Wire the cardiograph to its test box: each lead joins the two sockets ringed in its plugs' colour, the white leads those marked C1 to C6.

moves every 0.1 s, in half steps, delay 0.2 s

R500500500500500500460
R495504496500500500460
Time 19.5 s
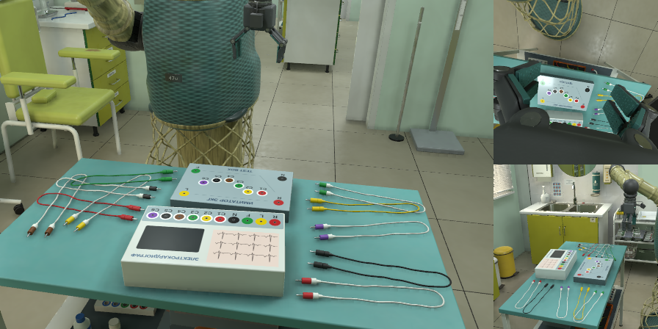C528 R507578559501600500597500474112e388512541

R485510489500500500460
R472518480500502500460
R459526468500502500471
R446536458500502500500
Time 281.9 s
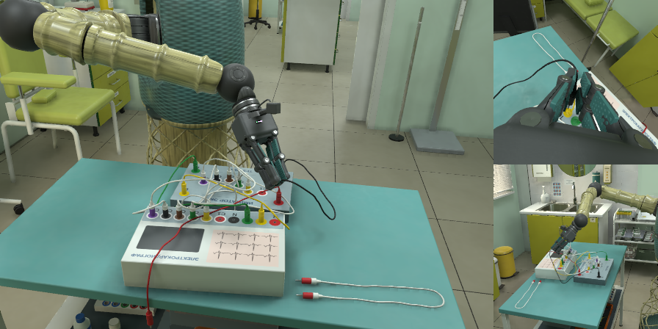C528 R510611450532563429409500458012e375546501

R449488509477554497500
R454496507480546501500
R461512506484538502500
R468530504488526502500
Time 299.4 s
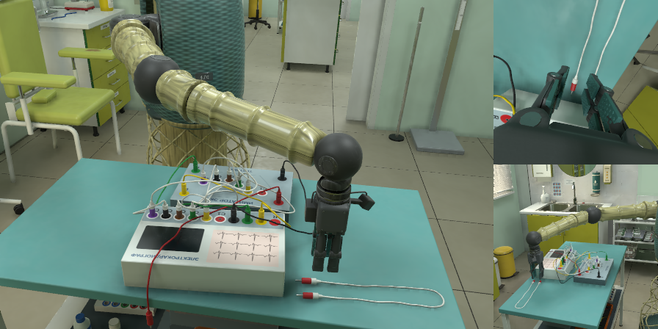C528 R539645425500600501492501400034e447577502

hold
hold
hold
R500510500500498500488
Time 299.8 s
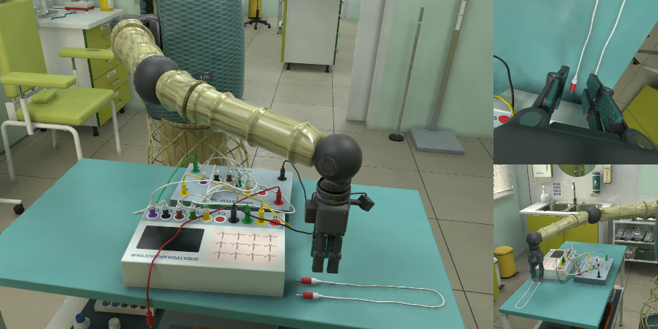C528 R538645425500600500491500400034e446577501

R503524499500496500500
R503536499500496500500
R503540499500496500500
R500538500
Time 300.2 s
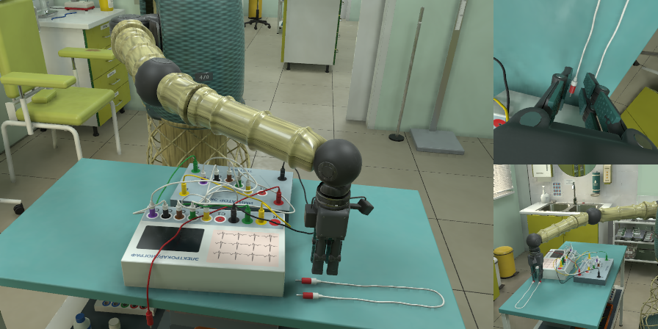C528 R539650425500600500494500400022e447579502

R500534500
R498526499
R500522500
R500512500
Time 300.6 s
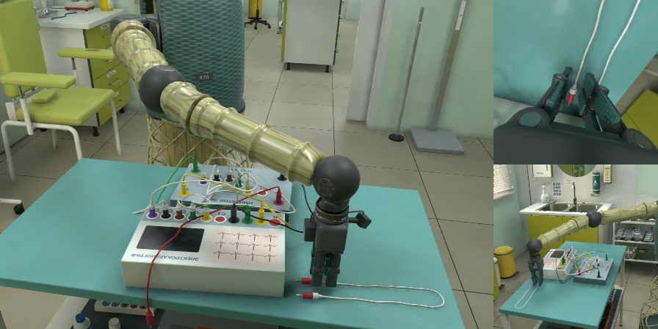C528 R539657425500600500495501400022e449583502

hold
hold
R500500500500500500478
hold
hold
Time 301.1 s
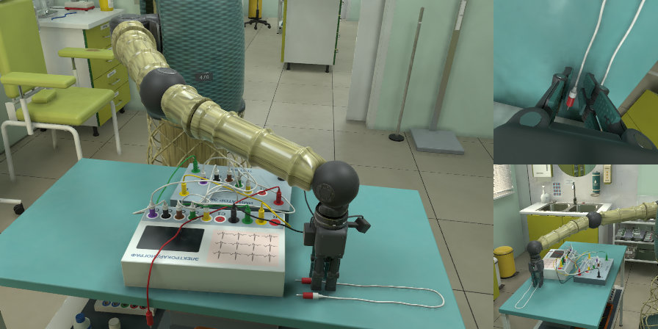C528 R539659425500600500495500400020e449584503

R500500500
hold
hold
R499486502
R498472504498498499500
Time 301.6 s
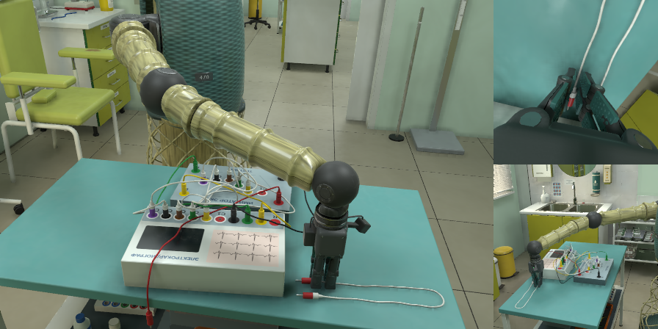C528 R539658425500600500495500400012e449584503

R497452507499492493500
R496436516501486487500
R492414520502476479500
R490404529505466472500
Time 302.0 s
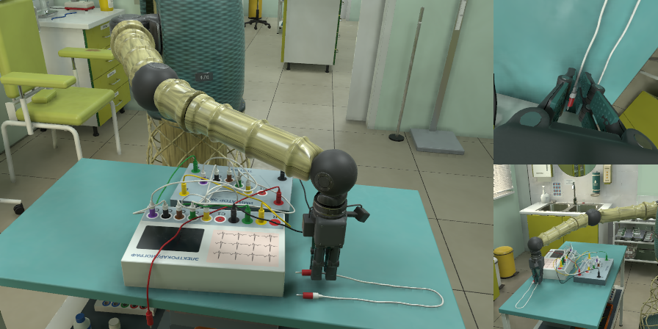C528 R538647427506600500502499400012e441579500

R487396536507462468500
R487398542509460467500
R481408557514458467500
R475422572516456466500
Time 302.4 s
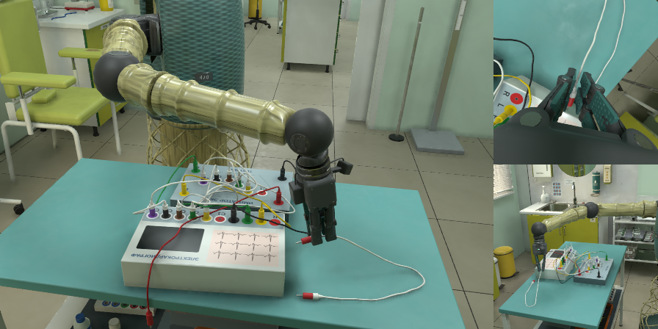C528 R536628433525597506527499404012e421572495

R469444587518456466500
R463466600520456467500
R461484605523458470500e426566500
R460492607523458475500
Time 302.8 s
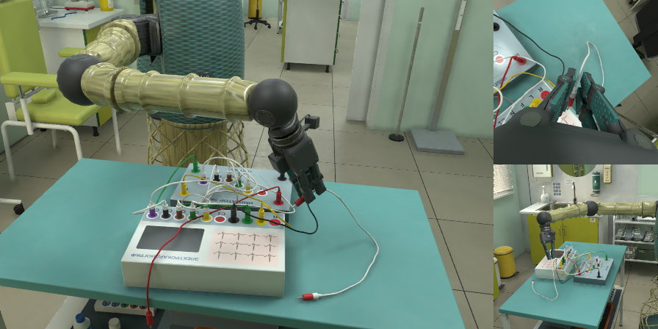C528 R530615451543586527555499417012e401577494

R461496605524460478500
R460496607526460478500
R459494606530460480500
R459496604529460482500
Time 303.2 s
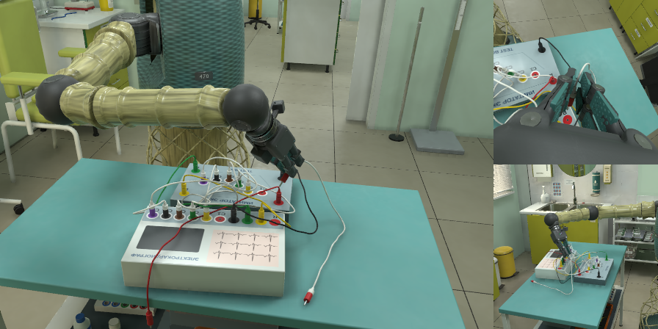C528 R521614474545572553577499436012e388590495

R464510593526464485500
R469526580523470490500
R478546560518478494500
R486562540512486496500
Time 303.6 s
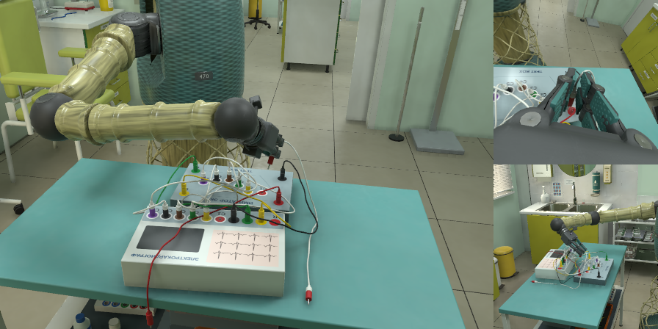C528 R513616494536555575590500457012e383602497

R491566527508492497500
R492560519505494498500
R495546511
R500530504
